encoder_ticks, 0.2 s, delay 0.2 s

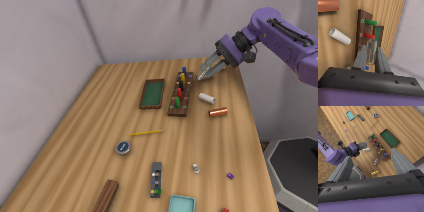R joints 170 -14 -31 101 90 -94 113, 513 -253 416, 40 55 -73, 79 -61 -2, 94. L joints 76 9 90 96 -9 105 135, 561 -74 131, 79 -2 -62, 60 -18 78, 24. Torso joints 725. Camera 681 490 512, 9 -73 -67, -99 3 -17
3978,1892,1698,3201,3069,979,3339,94,2911,2151,3076,3144,1947,3238,3586,24,725

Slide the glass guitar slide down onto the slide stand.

3978,1892,1698,3202,3069,979,3339,94,2821,2185,3196,3133,1968,3129,3717,16,725
